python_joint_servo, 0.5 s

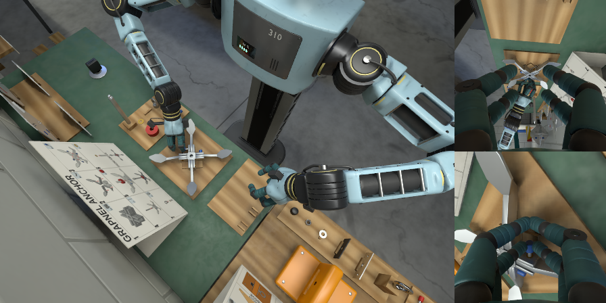R joints 63 58 -107 122 -147 42 43, 393 -124 28, 35 35 -87, -62 -61 -50, 0, tips 19 -5 129, 19 5 130, -19 10 131, -19 -12 131. L joints 64 85 -65 129 -73 71 44, 369 217 238, 3 -46 -89, 100 7 0, 30, tips 18 23 131, 19 -23 131, -19 -24 131, -19 23 131. Torso joints 760. Base. Camera 561 230 843, -31 -22 -92, -63 77 3
right.servo_j([1.100, 1.017, -1.861, 2.134, -2.572, 0.732, 0.744])
right.gripper.move(0.000)
right.move_thumb(0.019, -0.005, 0.129)
right.move_index(0.019, 0.005, 0.130)
right.move_middle(-0.019, 0.010, 0.131)
right.move_ring(-0.019, -0.012, 0.131)
left.servo_j([1.119, 1.488, -1.129, 2.254, -1.267, 1.237, 0.768])
left.gripper.move(0.030)
left.move_thumb(0.018, 0.023, 0.131)
left.move_index(0.019, -0.023, 0.131)
left.move_middle(-0.019, -0.024, 0.131)
left.move_ring(-0.019, 0.023, 0.131)
torso.move(0.760)
base.move(0.000, 0.000, 0.000)

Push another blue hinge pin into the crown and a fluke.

right.servo_j([1.075, 0.998, -1.853, 2.157, -2.614, 0.766, 0.785])
right.move_thumb(0.019, 0.014, 0.118)
right.move_index(0.019, -0.024, 0.109)
right.move_middle(-0.019, -0.023, 0.109)
right.move_ring(-0.019, 0.022, 0.109)
left.servo_j([1.119, 1.493, -1.128, 2.257, -1.265, 1.235, 0.765])
